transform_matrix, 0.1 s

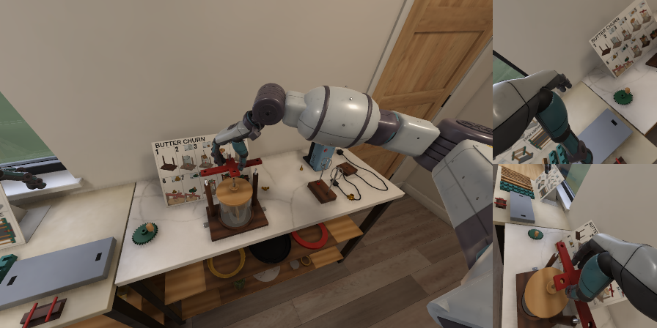R 611 -121 283, 0 0 -100, 66 75 0, 52, tips 21 22 153, 33 94 155, 10 95 154. L 559 446 314, 0 0 -100, -97 26 0, 119, tips 21 28 143, 30 -144 145, 6 -144 146. Base. Head -18 40. Camera 138 -26 677, 73 -24 -64, -31 -95 0
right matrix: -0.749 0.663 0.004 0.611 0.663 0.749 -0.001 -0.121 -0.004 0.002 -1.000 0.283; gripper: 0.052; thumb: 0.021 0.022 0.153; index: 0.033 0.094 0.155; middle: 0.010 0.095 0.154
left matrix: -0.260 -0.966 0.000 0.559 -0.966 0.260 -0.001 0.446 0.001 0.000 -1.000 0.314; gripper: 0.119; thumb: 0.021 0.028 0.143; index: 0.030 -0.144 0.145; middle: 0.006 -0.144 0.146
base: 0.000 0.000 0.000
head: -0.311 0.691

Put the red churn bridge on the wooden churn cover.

right matrix: -0.755 0.656 0.004 0.611 0.656 0.755 0.001 -0.118 -0.002 0.003 -1.000 0.278; gripper: 0.037; thumb: 0.023 0.046 0.148; index: 0.034 0.083 0.153; middle: 0.009 0.081 0.151
left matrix: -0.260 -0.966 0.000 0.558 -0.966 0.260 -0.002 0.446 0.002 -0.001 -1.000 0.314; index: 0.030 -0.144 0.144
head: -0.309 0.691
